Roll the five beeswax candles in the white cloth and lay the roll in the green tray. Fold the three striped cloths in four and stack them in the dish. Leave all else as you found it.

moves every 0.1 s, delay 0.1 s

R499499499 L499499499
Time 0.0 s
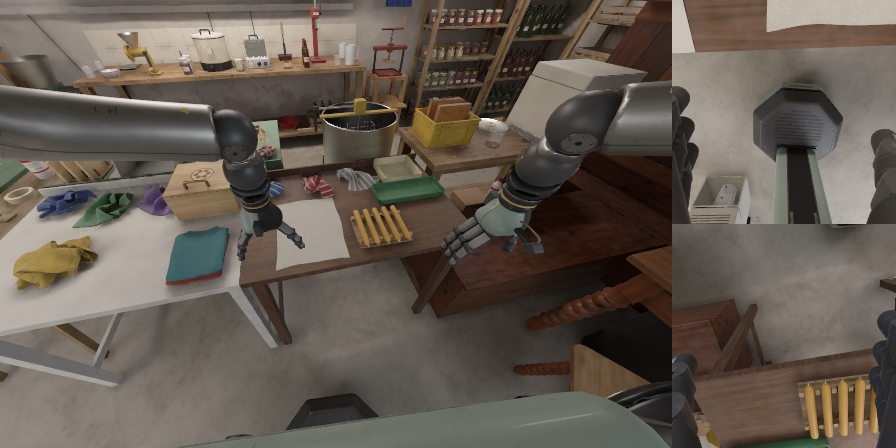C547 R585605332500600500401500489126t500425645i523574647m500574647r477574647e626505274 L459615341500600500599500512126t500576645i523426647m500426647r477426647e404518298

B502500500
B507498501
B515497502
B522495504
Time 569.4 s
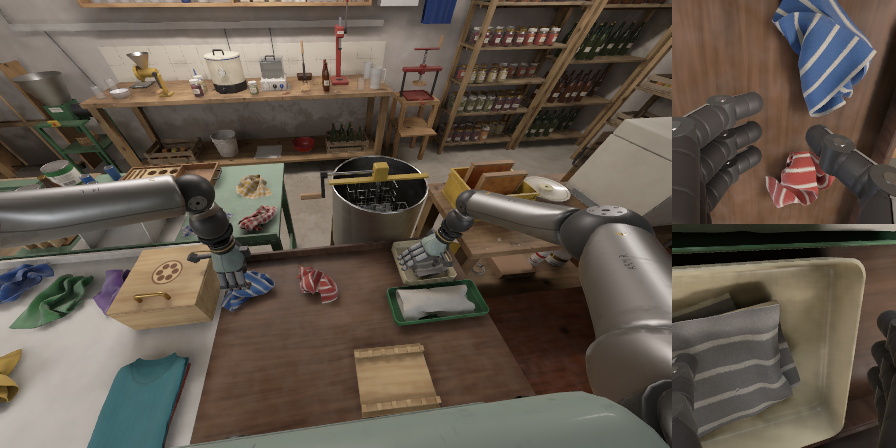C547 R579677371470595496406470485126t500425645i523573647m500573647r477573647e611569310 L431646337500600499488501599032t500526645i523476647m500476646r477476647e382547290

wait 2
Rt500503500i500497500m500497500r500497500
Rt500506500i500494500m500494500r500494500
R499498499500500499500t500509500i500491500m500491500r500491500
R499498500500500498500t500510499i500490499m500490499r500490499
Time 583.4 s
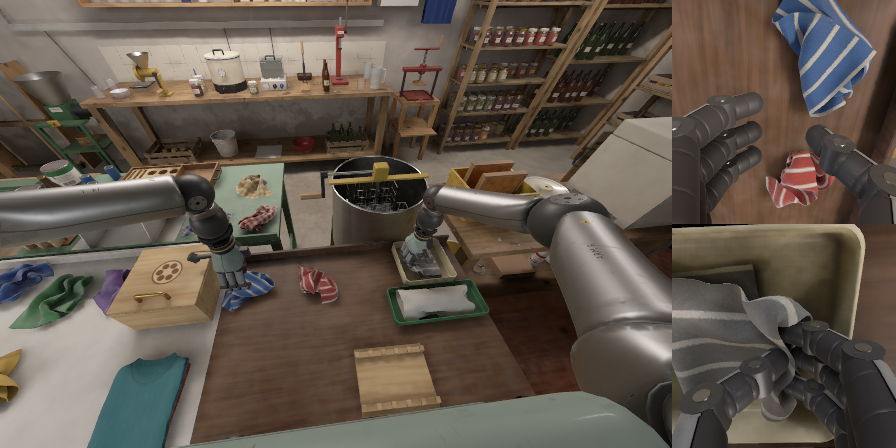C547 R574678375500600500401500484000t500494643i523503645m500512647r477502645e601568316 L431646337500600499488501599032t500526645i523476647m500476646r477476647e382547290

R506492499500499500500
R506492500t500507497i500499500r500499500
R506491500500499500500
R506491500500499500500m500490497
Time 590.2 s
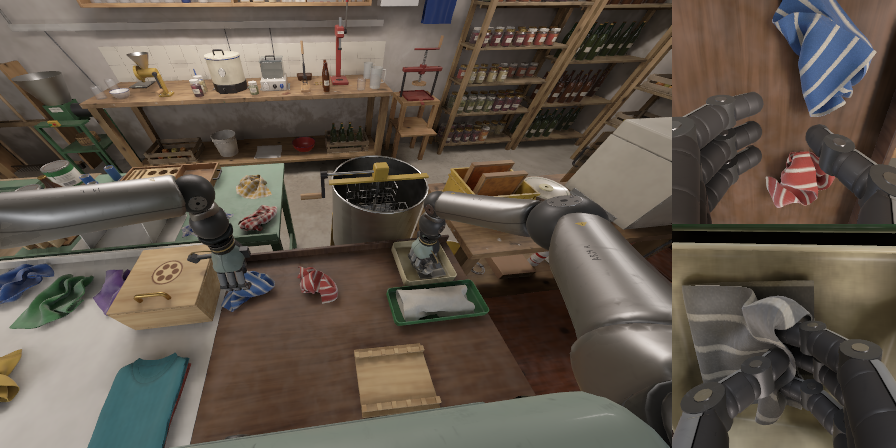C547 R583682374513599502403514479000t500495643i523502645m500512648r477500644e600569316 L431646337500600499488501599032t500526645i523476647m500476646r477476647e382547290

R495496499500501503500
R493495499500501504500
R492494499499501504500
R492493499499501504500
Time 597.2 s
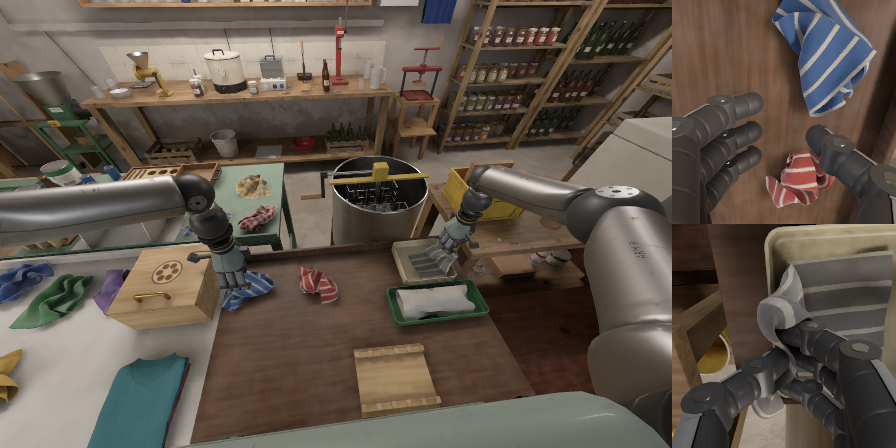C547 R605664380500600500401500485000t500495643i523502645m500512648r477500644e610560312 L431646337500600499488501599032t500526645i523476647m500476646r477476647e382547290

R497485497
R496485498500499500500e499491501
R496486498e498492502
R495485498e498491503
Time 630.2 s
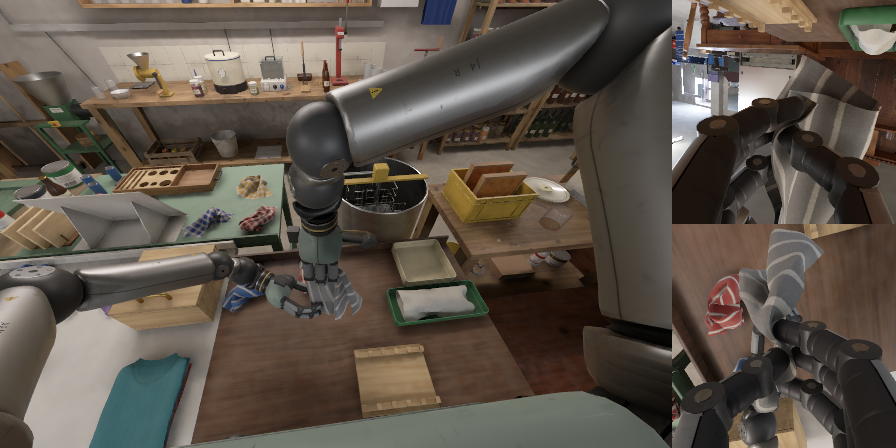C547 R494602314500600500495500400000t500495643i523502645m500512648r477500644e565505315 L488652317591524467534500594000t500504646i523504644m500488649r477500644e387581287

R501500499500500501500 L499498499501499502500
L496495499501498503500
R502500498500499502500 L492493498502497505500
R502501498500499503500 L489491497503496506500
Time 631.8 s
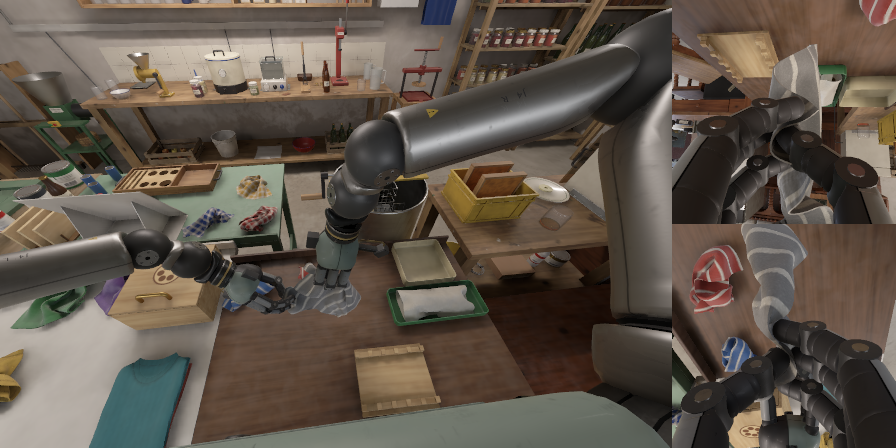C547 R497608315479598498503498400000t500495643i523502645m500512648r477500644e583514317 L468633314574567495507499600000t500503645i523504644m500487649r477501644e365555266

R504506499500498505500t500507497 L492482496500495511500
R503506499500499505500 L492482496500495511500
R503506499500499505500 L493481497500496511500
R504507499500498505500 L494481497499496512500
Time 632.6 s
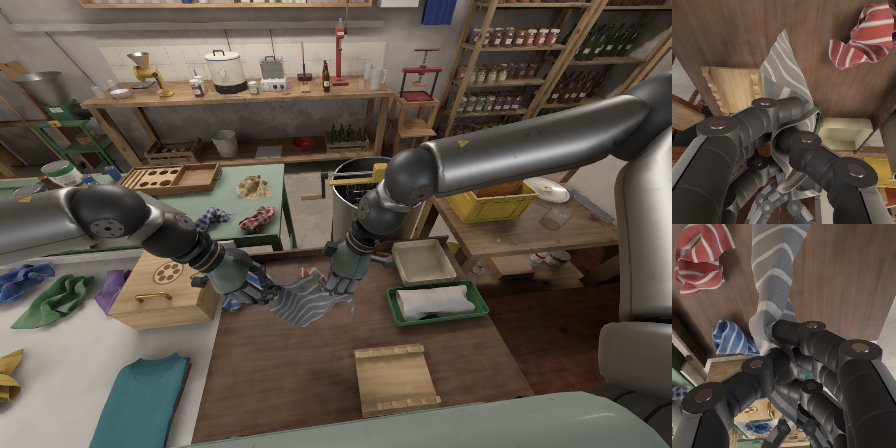C547 R499617315460592495509499400000t500495643i523501644m500512648r477500644e599527316 L462617312546589503494500600000t500503645i523504644m500487649r477501644e368539269

R504516499500499510500 L499481498499497513500
R503516499500498509500 L499481498499498513500
R503515499500498508500 L500483498499498512500
R503513499500499507500 L500486498499498510500
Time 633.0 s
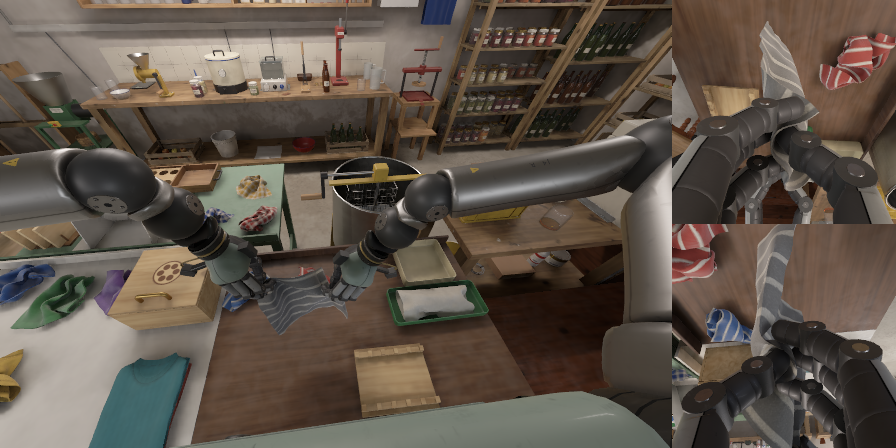C547 R500624316448585494511500401000t500495643i523501644m500512648r477500644e607537313 L461609312528596503490500599000t500503645i523504644m500487649r477501644e375529277

R502509499500500506500 L500489498500499507500
R501505499500500504500 L500492498500499505500
R500503499
hold
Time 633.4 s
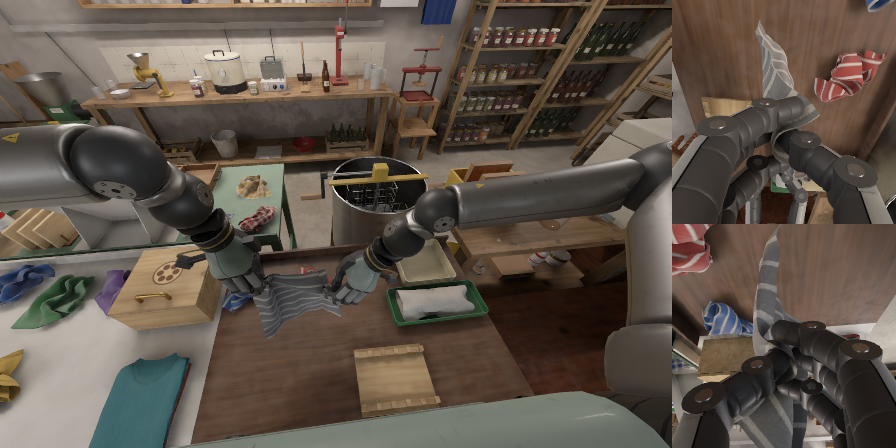C547 R500627316443582493512500401000t500495643i523501644m500512648r477500644e611542311 L460606312520598503488500599000t500503645i523504644m500487649r477500644e379525280

L499499499
hold
hold
hold
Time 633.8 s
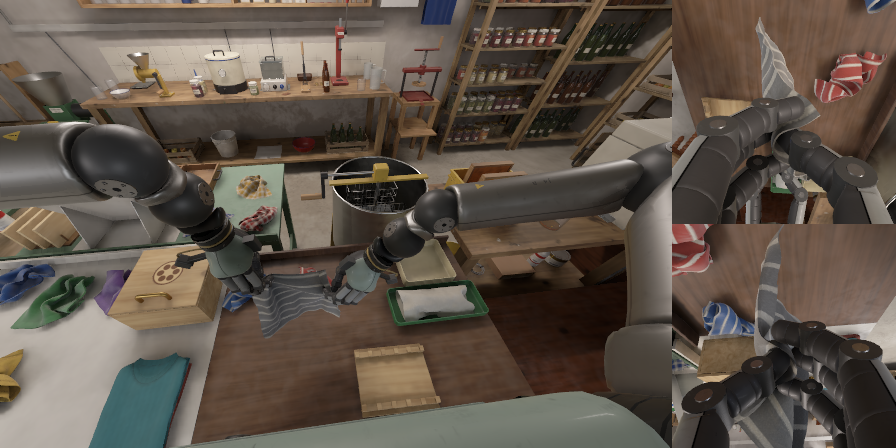C547 R500627316443582494512500401000t500495643i523501644m500512648r477500644e611542311 L460606312520598503488500599000t500503645i523504644m500487649r477500644e379525280

hold
R499499498 L500500498
hold
hold
hold
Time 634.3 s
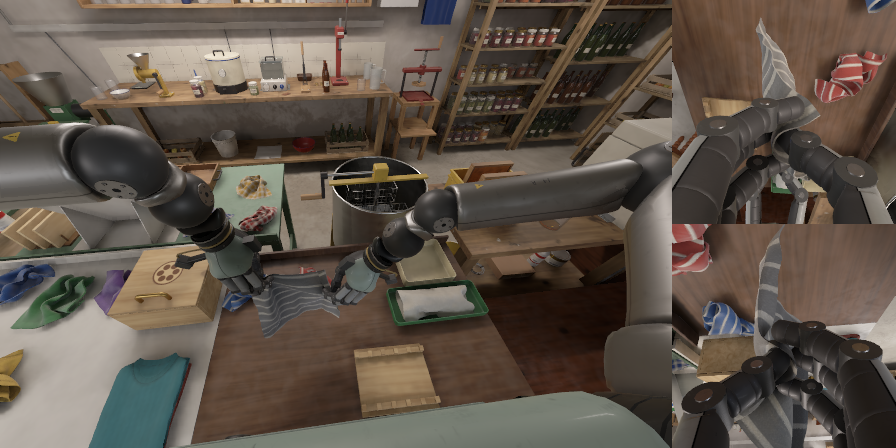C547 R500627316443582494512500401000t500495643i523501644m500512648r477500644e611542311 L460606311520598503488500599000t500503645i523504644m500487649r477500644e379525280

L500499499
hold
Rm500489496
Rt500501498i500505501m500494497r500506501
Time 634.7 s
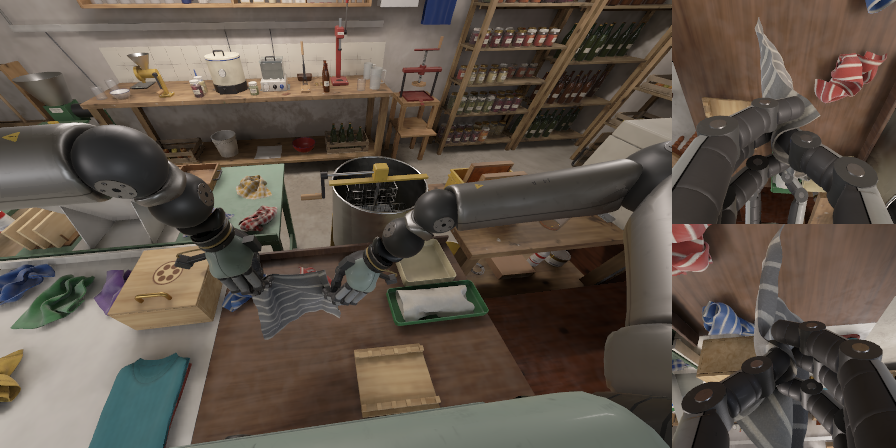C547 R500627316443582494512500401000t500495643i523501644m500512648r477500644e611542311 L460606312520598503488500599000t500503645i523504644m500487649r477500644e379525280

Rt500489501i500515503m500504499r500515503
Rt500481501i500520502m500510498r500516502
Rt500480502m500512499r500517502
Rt500486501i500511500r500512500
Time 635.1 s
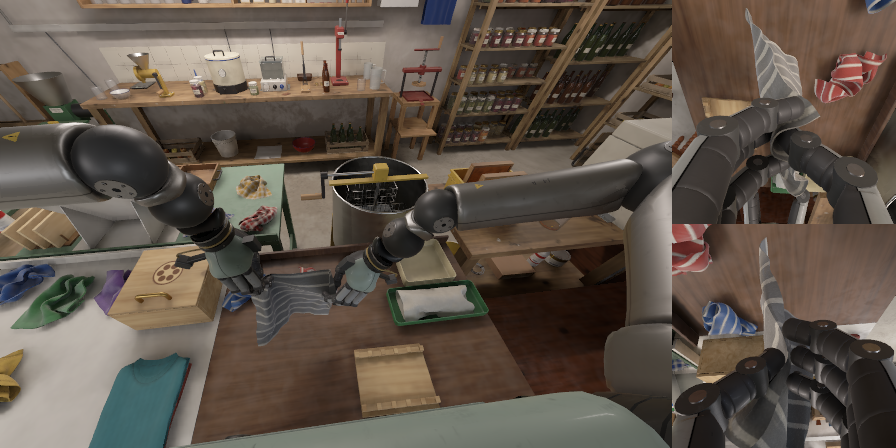C547 R500627315443582494512500401014t500485644i523515646m500516647r477513646e611542311 L460606312520598503488500599000t500503645i523504644m500487649r477501644e379525280

Rm500505500r500508500
Rt500498500m500501500r500504500
hold
hold
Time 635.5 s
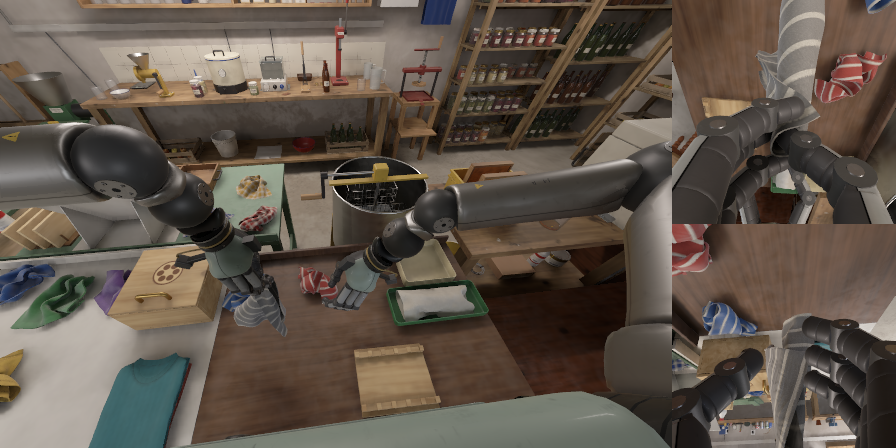C547 R500627316443582494512500401031t500475645i523522646m500523647r477522646e611542311 L460606312520598503488500599000t500503645i523504644m500487649r477501644e379525280

hold
hold
hold
hold
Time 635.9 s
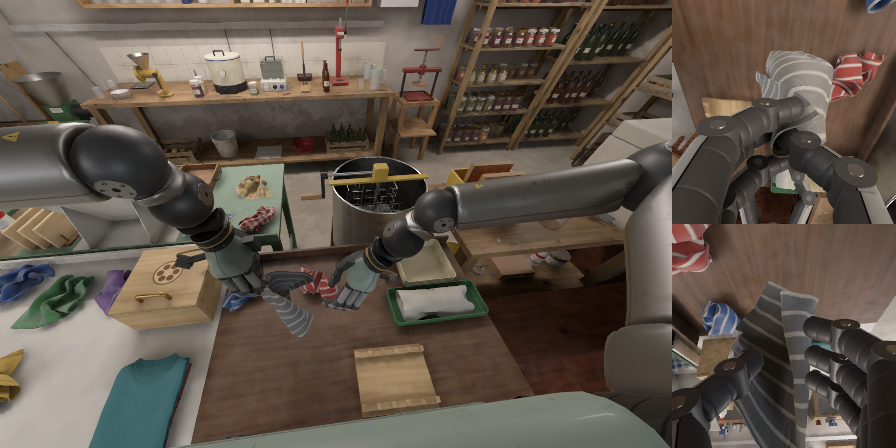C547 R500627316443582494512500401030t500475645i523523646m500523647r477523646e611542311 L460606312520598503488500599000t500503645i523504644m500487649r477501644e379525280

R503501500500500502500t500498500i500502500m500502500r500502500
R505502500500500503500t500495500i500506500m500505500r500506500
R509503500500500504500t500493500i500508500m500507500r500508500
R512504500499500505500m500506500
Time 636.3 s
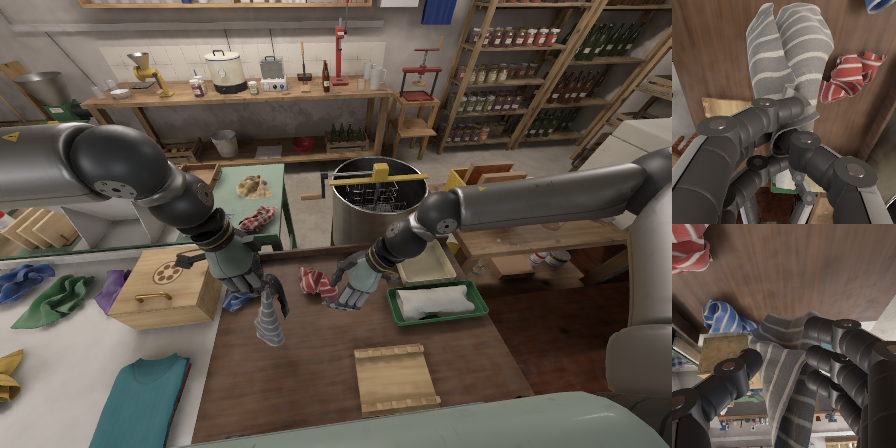C547 R501628316441580493512500401035t500473645i523526646m500525647r477525646e615544309 L460606312521598503488500599000t500503645i523504644m500487649r477501644e379525280

R514506501499500506500t500496500
R515507501499499507500
R515507502499499508500
R515508502499500509500
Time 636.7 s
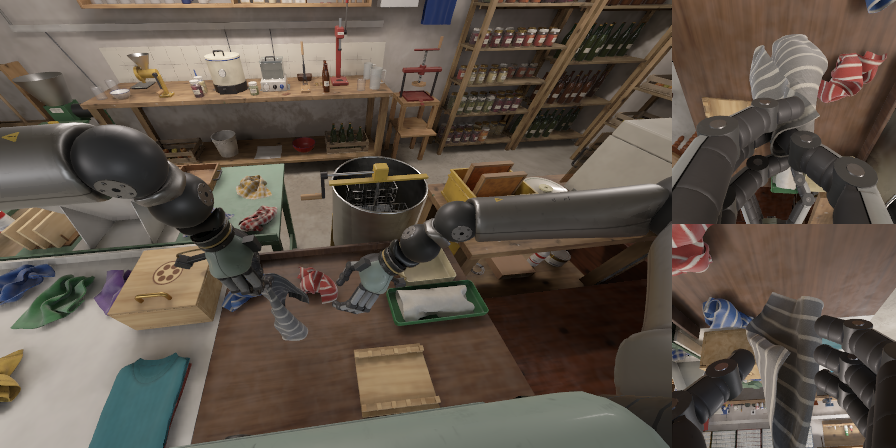C547 R507631317433574492512500401044t500468645i523531646m500530647r477531646e624550301 L460606312520598503488500599000t500503645i523504644m500487649r477501644e379525280

R513510501499500510500
R512511501499500510500
R510513500499500511500e510512486
R508513500499500512500e506512491
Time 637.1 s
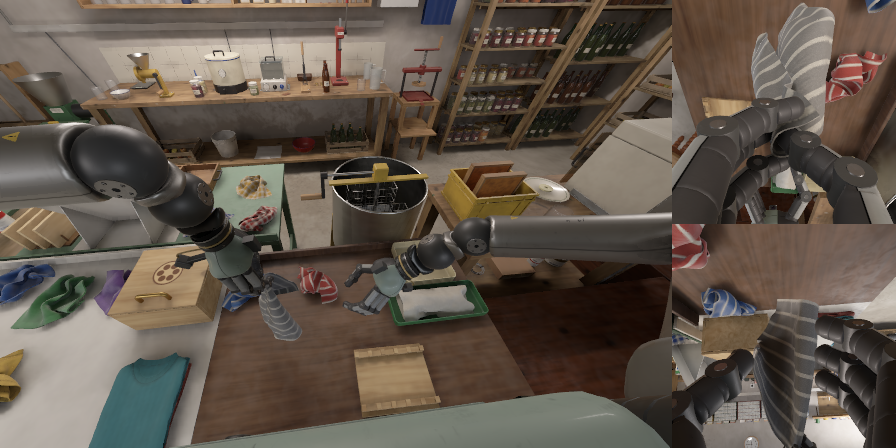C547 R512635318423563490513500401045t500468645i523531646m500530647r477531646e630556293 L460606312520598503488500599000t500503645i523504644m500487649r477501644e379525280

R507514501499501513500e504513493
R505514501499501513500e501516496
R504514500499500512500
R504515499499500512500
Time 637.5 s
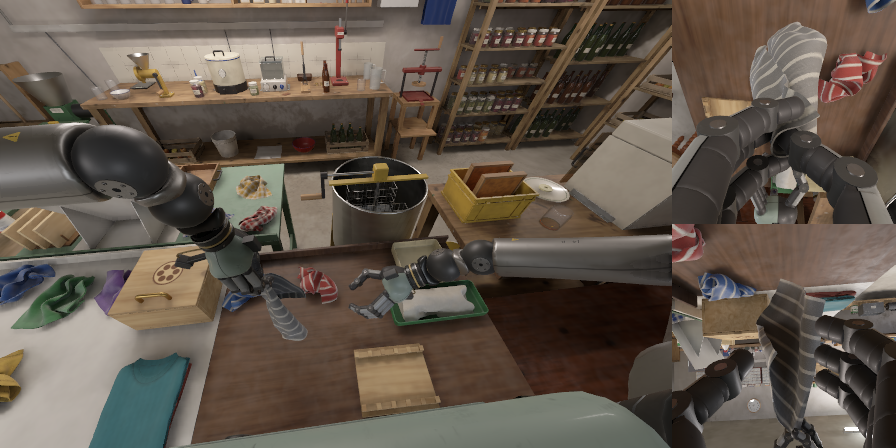C547 R515641319412547489512500401045t500468645i523531646m500530647r477531646e631562291 L460606312520598503488500599000t500503645i523504644m500487649r477501644e379525280

R504513500499500511500
R503510500499500509500
R502508499499500507500
R501505498500500505500
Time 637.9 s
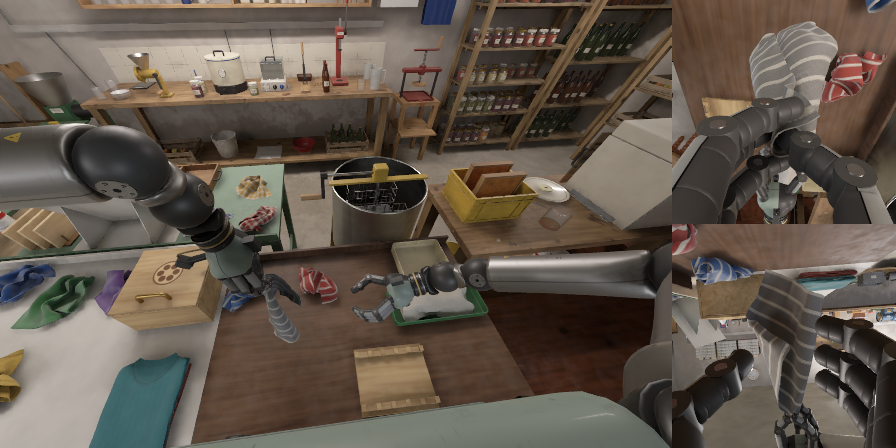C547 R516647319406532488513500401045t500468645i523531646m500530647r477531646e629568291 L460606312520598503488500599000t500503645i523504644m500487649r477501644e379525280

R500502499500500503500
hold
hold
hold
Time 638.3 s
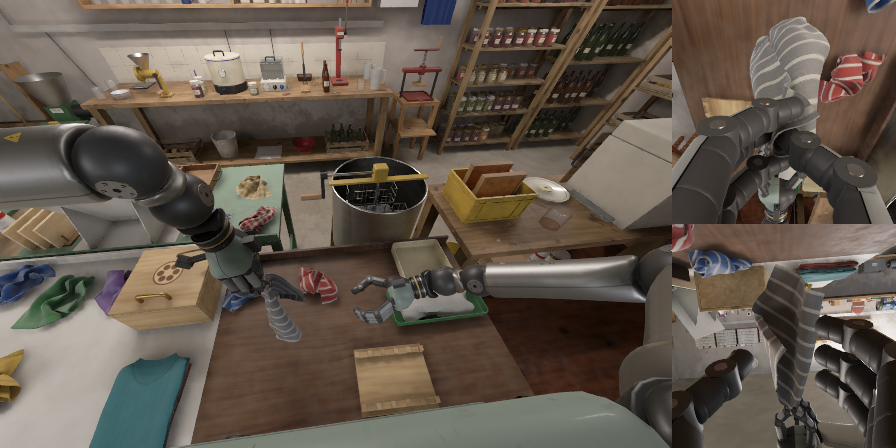C547 R517648320405529488513500401045t500468645i523531646m500530647r477531646e629570291 L460606312520598503488500599000t500503645i523504644m500487649r477501644e379525280

hold
hold
hold
hold
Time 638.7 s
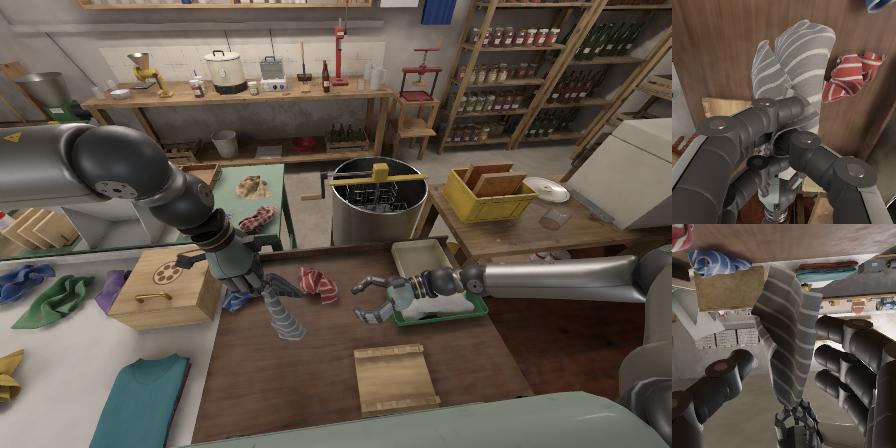C547 R517648320405529488513500401045t500468645i523531646m500530647r477531646e629570291 L460606312520598503488500599000t500503645i523504644m500487649r477501644e379525280

hold
hold
hold
R499499499
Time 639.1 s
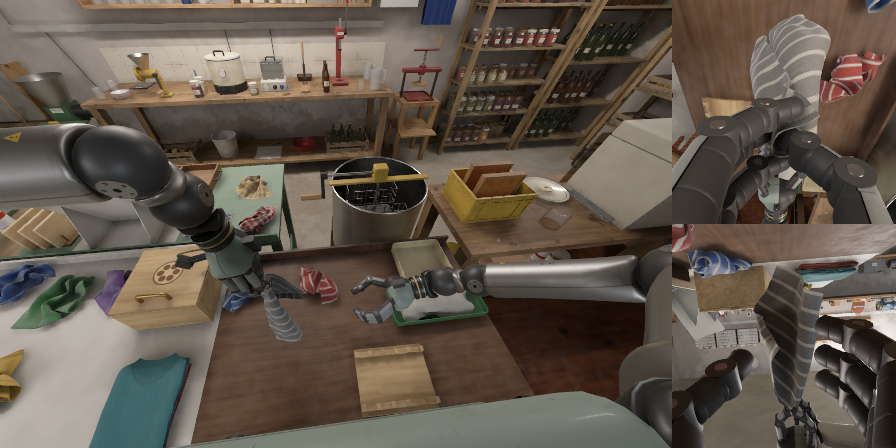C547 R517648320405529488513500401045t500468645i523531646m500530647r477531646e629570291 L460606312520598503488500599000t500503645i523504644m500487649r477501644e379525280

hold
hold
hold
hold
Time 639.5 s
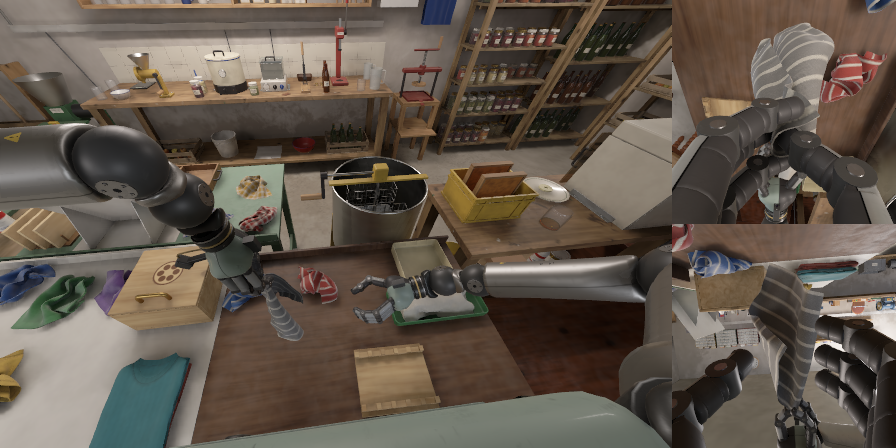C547 R517648320405529488513500401045t500468645i523531646m500530647r477531646e629570291 L460606312520598503488500599000t500503645i523504644m500487649r477501644e379525280

hold
hold
hold
hold
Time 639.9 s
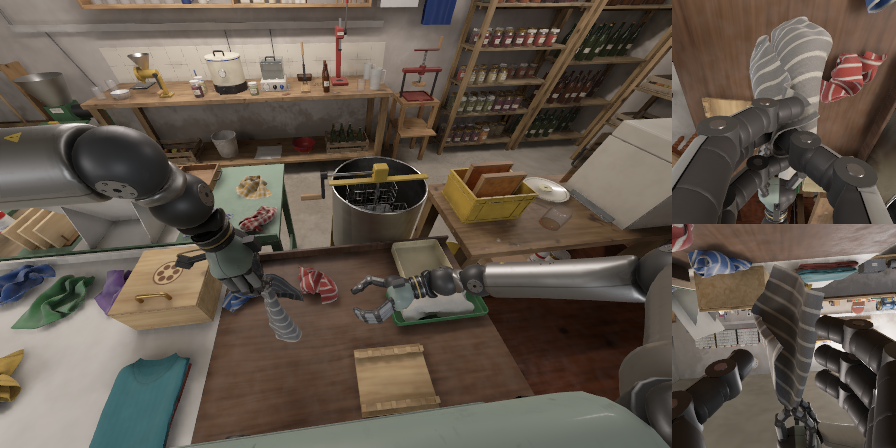C547 R517648320405529488513500401045t500468645i523531646m500530647r477531646e629570291 L460606312520598503488500599000t500503645i523504644m500487649r477501644e379525280

hold
hold
hold
hold
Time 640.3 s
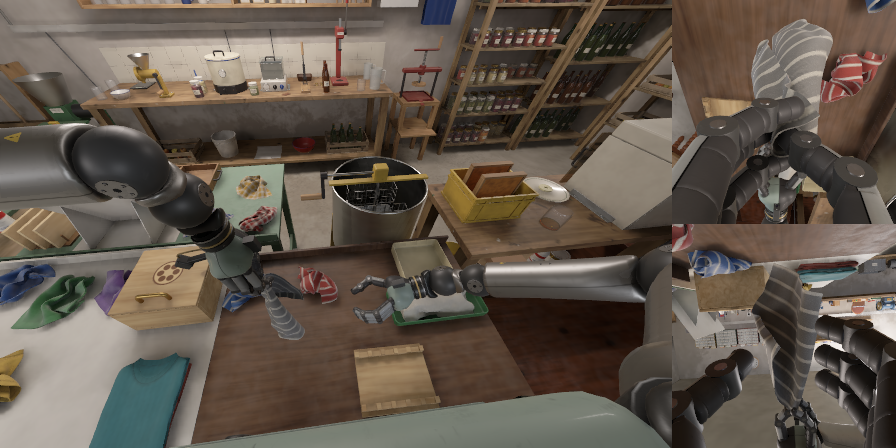C547 R517648320405529488513500401045t500468645i523531646m500530647r477531646e629570291 L460606312520598503488500599000t500503645i523504644m500487649r477501644e379525280

hold
hold
hold
hold
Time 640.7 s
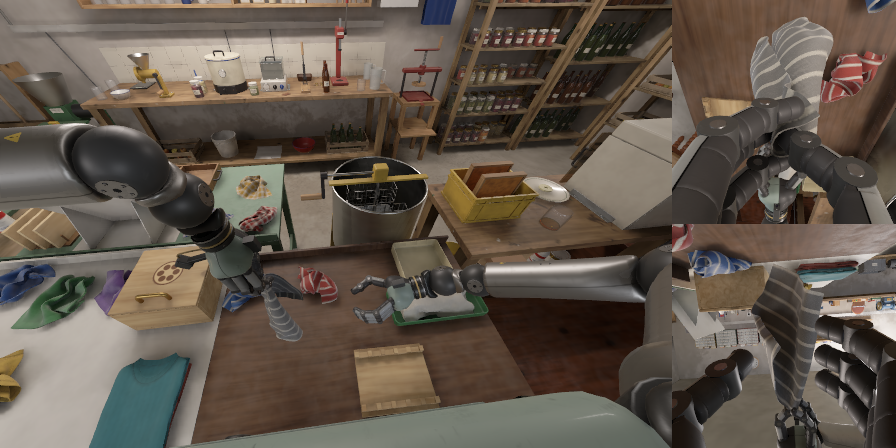C547 R517648320405529488513500401045t500468645i523531646m500530647r477531646e629570291 L460606312520598503488500599000t500503645i523504644m500487649r477501644e379525280

hold
hold
hold
hold
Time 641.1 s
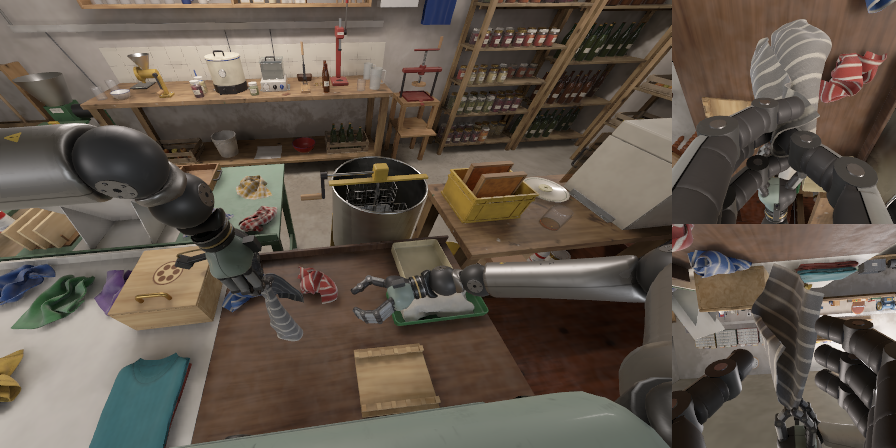C547 R517648320405529488513500401045t500468645i523531646m500530647r477531646e629570291 L460606312520598503488500599000t500503645i523504644m500487649r477501644e379525280

hold
hold
hold
hold
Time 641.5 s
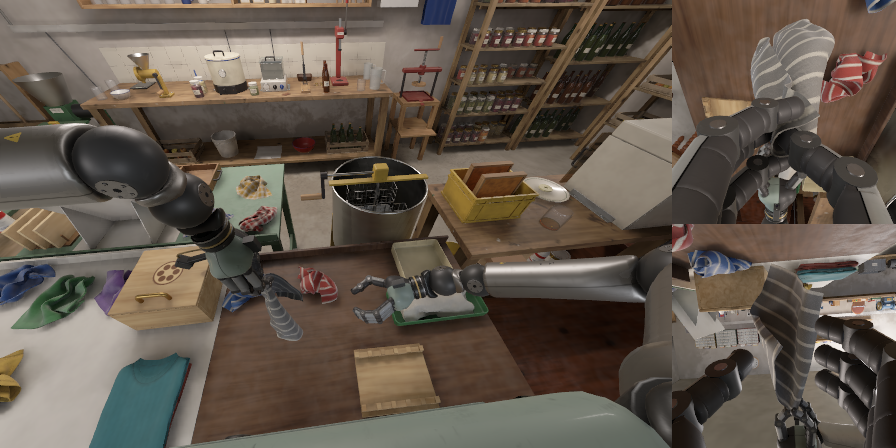C547 R517648320405529488513500401045t500468645i523531646m500530647r477531646e629570291 L460606312520598503488500599000t500503645i523504644m500487649r477501644e379525280

hold
hold
hold
R497498498500502500500t500501500m500499500
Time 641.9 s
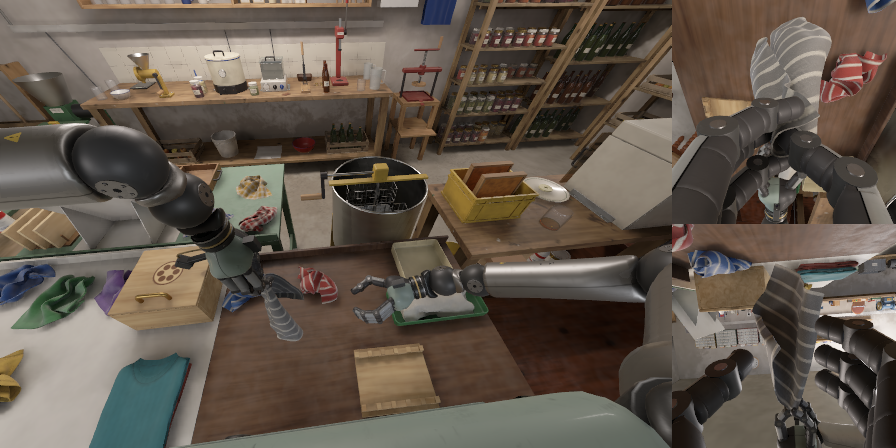C547 R517648320405529488513500401045t500468645i523531646m500530647r477531646e629570291 L460606312520598503488500599000t500503645i523504644m500487649r477501644e379525280

R494497498500504500500t500504500i500496500m500496500r500496500
R490496497500505501500t500505500m500495500r500495500
R487494496500507501500t500505500i500496500m500495500
R485493495501509501500t500505500i500496500m500495500r500495500
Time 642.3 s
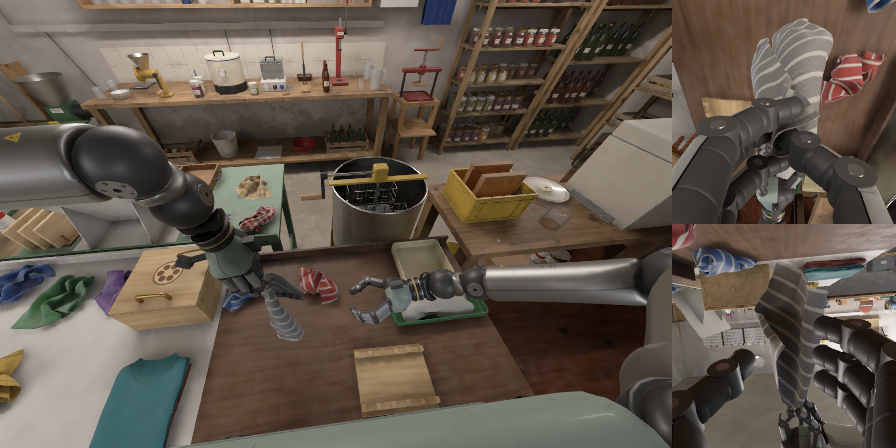C547 R513647319404528494507500400038t500471645i523528646m500527647r477527646e630571290 L460606312520598503488500599000t500503645i523504644m500487649r477501644e379525280

R484493494501510502500t500504500i500496500m500496500r500496500
R483493494500510502500t500503500i500496500r500496500
R482492495500510501500i500499500r500499500
R482492495501511501500t500506499i500498500m500497500r500498500
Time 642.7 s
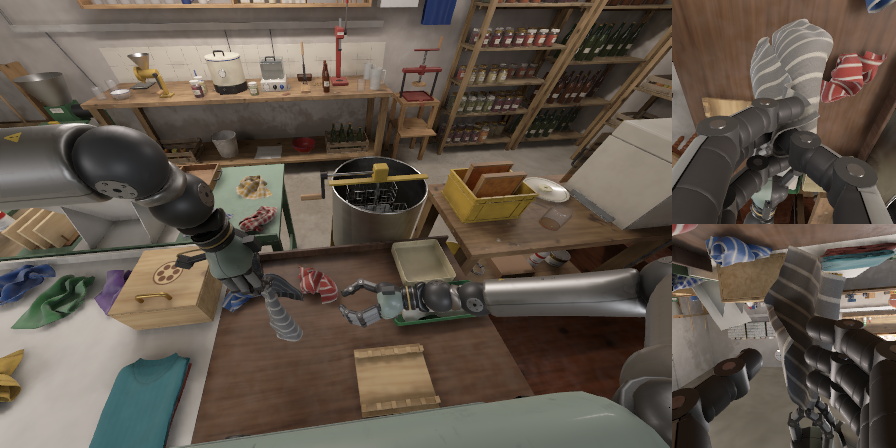C547 R506644317404526508492500400030t500475645i523524646m500523647r477523646e630574289 L460606312520598503488500599000t500503645i523504644m500487649r477501644e379525280

R482493494501511502500t500501500m500499500r500499500
R482492494500510502500e493512504
R482492494500510502500m500501500e492512506
R483493494501510501500
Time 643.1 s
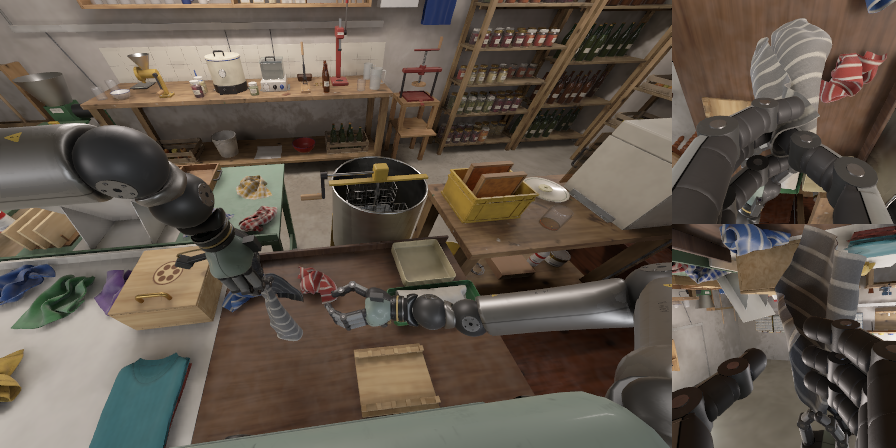C547 R498640316406523523476500403026t500477645i523522646m500521647r477522646e627580290 L460606312520598503488500599000t500503645i523504644m500487649r477501644e379525280

R482493494501510501500
R482494497500509502500
R482497499500507501500
R482500502
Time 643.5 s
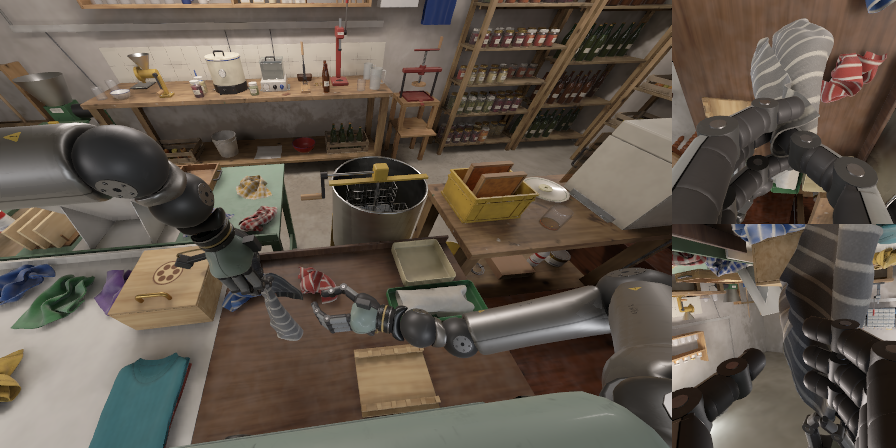C547 R491638315409521536463500407028t500477645i523522646m500522647r477522646e622588291 L460606312520598503488500599000t500503645i523504644m500487649r477501644e379525280

R482502505500501500500
R483503506
R483503506
R485503505
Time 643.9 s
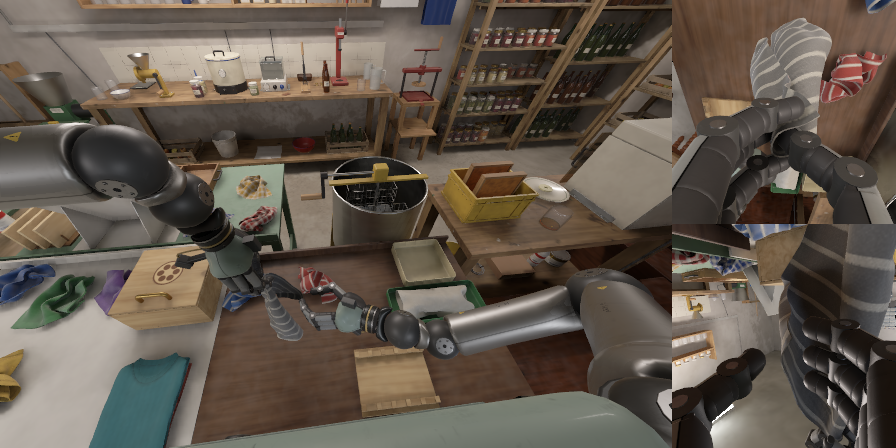C547 R483639317410521538461500408028t500477645i523522646m500522647r477522646e615592295 L460606312520598503488500599000t500503645i523504644m500487649r477501644e379525280

R487503504e486505510
R490502503e489503508
R493501502e493502505
Re496501502
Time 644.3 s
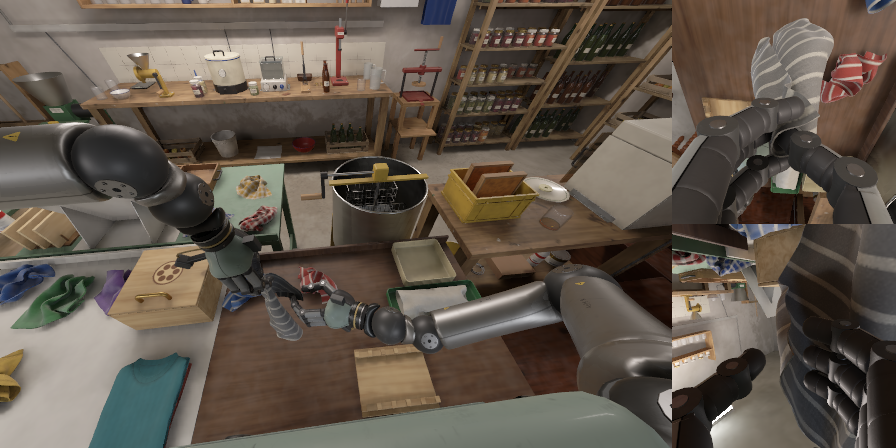C547 R478640319410521538461500408028t500477645i523522646m500522647r477522646e611594298 L460606312520598503488500599000t500503645i523504644m500487649r477501644e379525280

R500499500
hold
hold
hold
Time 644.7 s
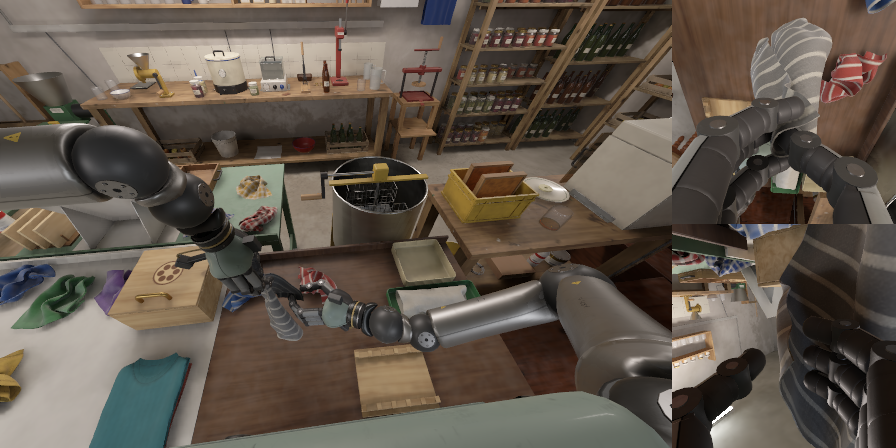C547 R477640320410521538461500408028t500477645i523522646m500522647r477522646e611594299 L460606312520598503488500599000t500503645i523504644m500487649r477501644e379525280

hold
hold
R501500499
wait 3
Rt500503500i500497500m500496500r500497500
Rt500505500i500496500m500495500r500496500
Rm500495500r500496500
Rt500505500i500496500m500495500r500496500
Rt500505500i500496500m500495500r500496500
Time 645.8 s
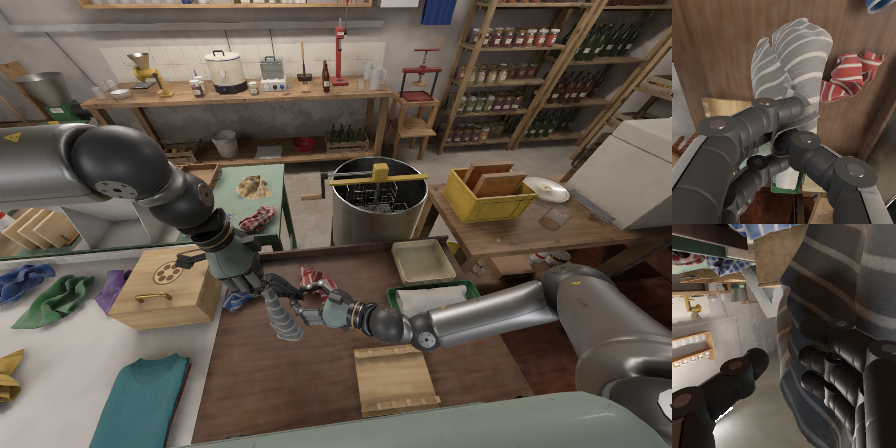C547 R477640320410521538461500408019t500481645i523519646m500518647r477518646e611594298 L460606312520598503488500599000t500503645i523504644m500487649r477501644e379525280

Rt500505500i500496500m500495500r500496500
Rt500505500i500496500m500495500r500496500
Rt500505500i500496500m500495500r500496500
Rt500505500i500496500m500495500r500496500
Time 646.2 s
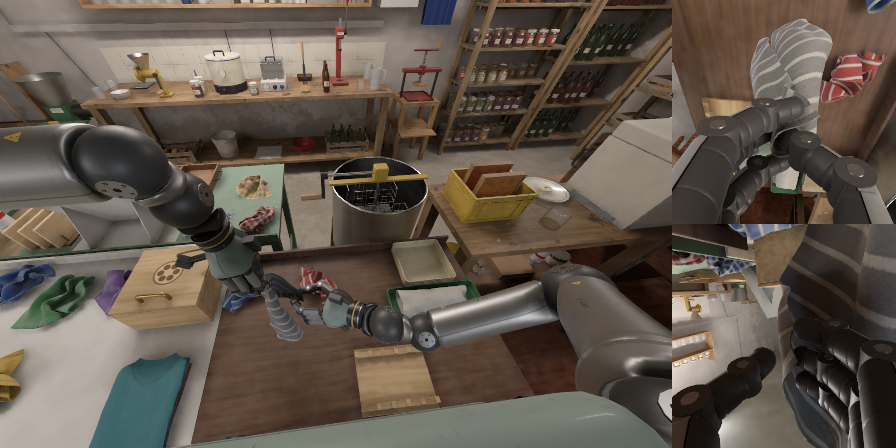C547 R477640320410521538461500408009t500486645i523515646m500512647r477514646e611594298 L460606312520598503488500599000t500503645i523504644m500487649r477501644e379525280

Rt500505500i500496500m500495500r500496500
Rt500505500i500496500m500495500r500496500
Rt500505500i500496500m500495500r500496500
Rt500505500i500496500m500494499r500496500
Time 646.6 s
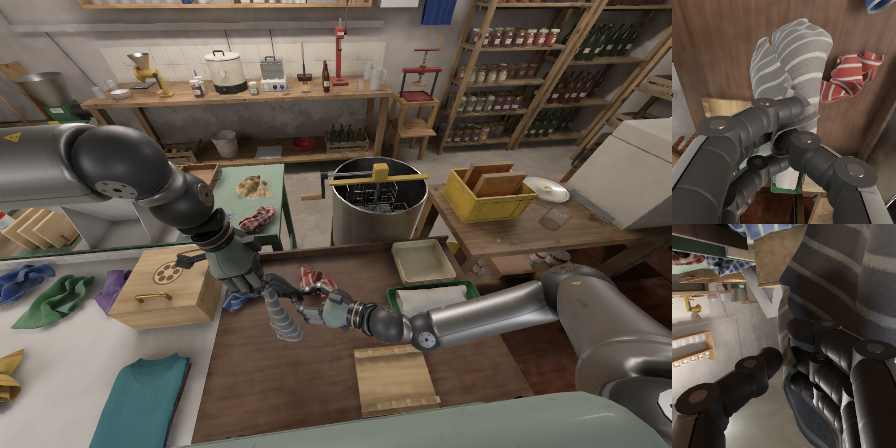C547 R477640320410521538461500408001t500490645i523510646m500508647r477510646e611594298 L460606312520598503488500599000t500503645i523504644m500487649r477501644e379525280

Rt500506499i500496500m500492499r500495500
Rt500502499i500496500m500497498r500495500
Ri500496500r500495500
Ri500495500m500497498r500495500
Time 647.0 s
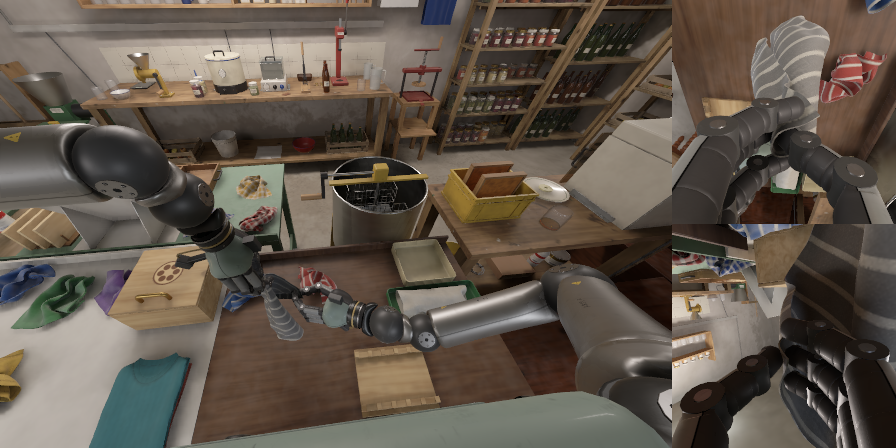C547 R477640320410521538461500408000t500490646i523506646m500508648r477505647e611594298 L460606312520598503488500599000t500503645i523504644m500487649r477501644e379525280

Ri500495500r500496500
Rt500503499i500501500r500499500
Rt500508497i500499499m500494498r500498499
Rt500512495i500498498m500492497r500497498
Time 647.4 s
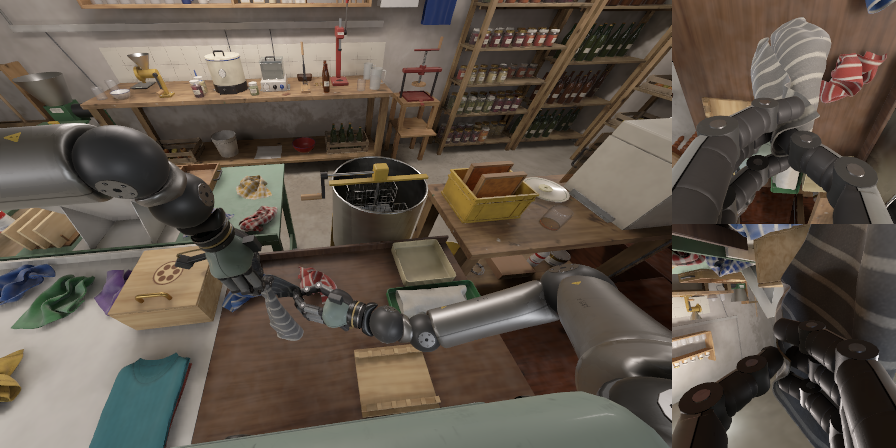C547 R477640320410521538461500408001t500490646i523503646m500509648r477501647e611594298 L460606312520598503488500599000t500503645i523504644m500487649r477501644e379525280

Rt500514494i500496498m500491496r500495497
Rt500513494r500496498
hold
hold
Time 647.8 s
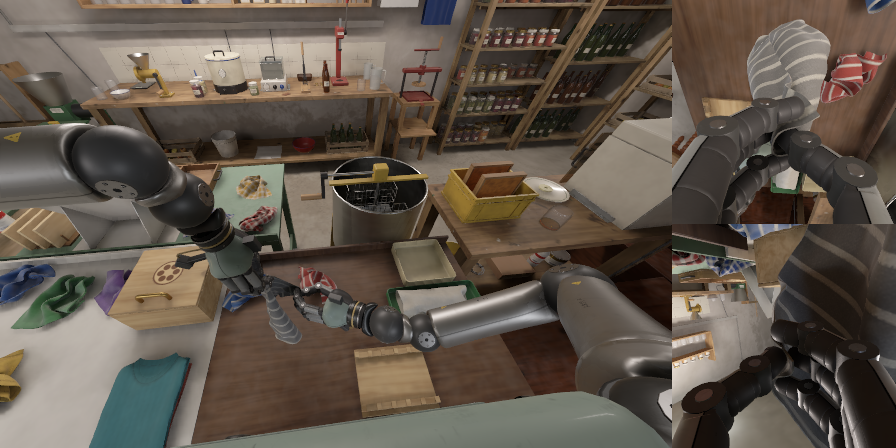C547 R477640320410521538461500408000t500493645i523500645m500510648r477498645e611594298 L460606312520598503488500599000t500503645i523504644m500487649r477501644e379525280

hold
hold
hold
hold
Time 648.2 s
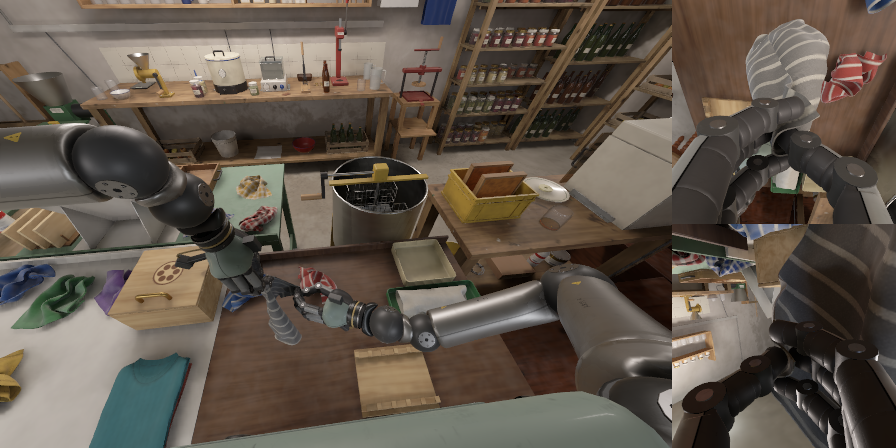C547 R477640320410521538461500408000t500493645i523499644m500511648r477497644e611594298 L460606312520598503488500599000t500503645i523504644m500487649r477501644e379525280

hold
R502498499500500499500 L499500499
R504498500500499496500
R506497501499498493500 L498501500
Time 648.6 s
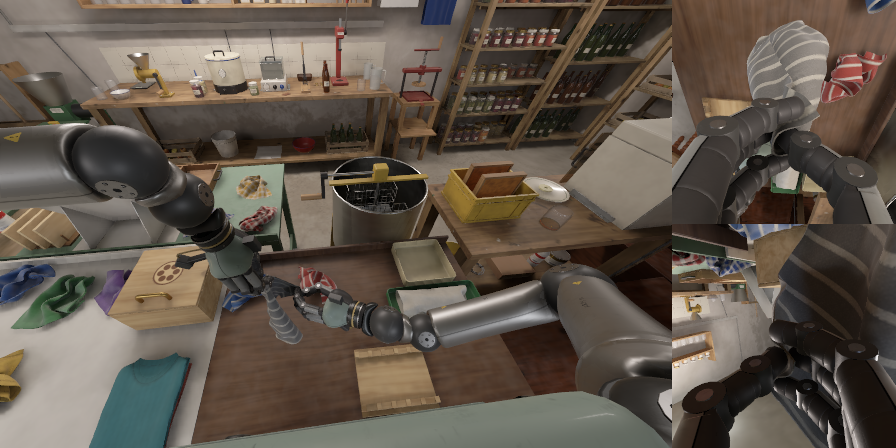C547 R478640320410523538461500408000t500493645i523499644m500511648r477497644e612592299 L460606312520598503488500599000t500503645i523504644m500487649r477501644e379525280

R507496502499496492500 L497503501
R508496503498495490500 L496504502
R508495503498495489500 L496504502
R508494503498495488500 L496504502
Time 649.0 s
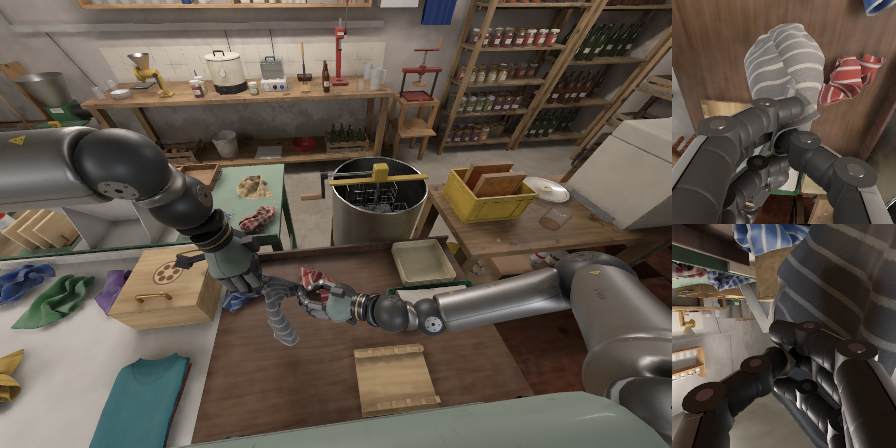C547 R481639321412536532467503406000t500493645i523499644m500511648r477497644e615583302 L458608313520598503488500599000t500503645i523504644m500487649r477501644e378526280

R509494503498495487500 L497504502
R509494503498495487500 L497504502
R508494503498495488500e496471513 L497505502
R508494503498495488500e494470514 L497505502
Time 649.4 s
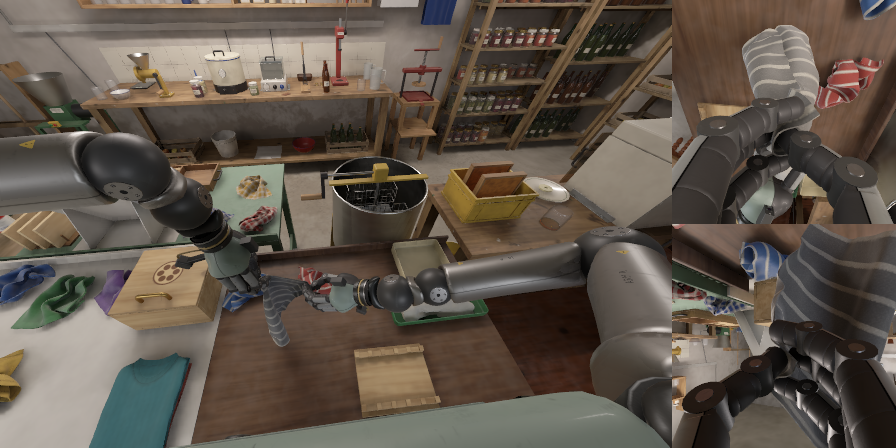C547 R485637322419552525475507403000t500494645i523499644m500511648r477497644e615570306 L457610314520598503488500599000t500503645i523504644m500487649r477501644e377528280

R508493502498495488500 L496506503
R508493502498495488500 L496506503
R507493503498495487500 L497505502
R507493503498495487500 L497506502
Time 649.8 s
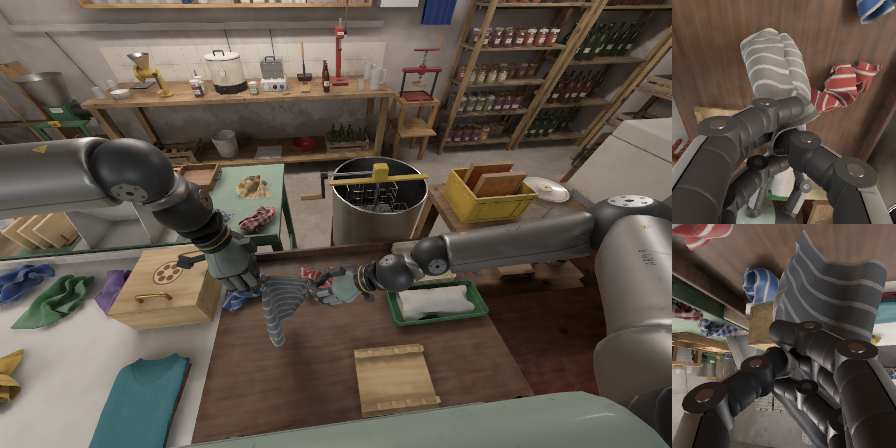C547 R489635324428567518483508402000t500494645i523499644m500511648r477497644e612559311 L455613316520598503488500599000t500503645i523504644m500487649r477501644e377530280

R507493502498495488500 L497507502
R507493502498495488500 L498507503
R507492503498495487500 L498506503
R506492502498495487500 L498507503
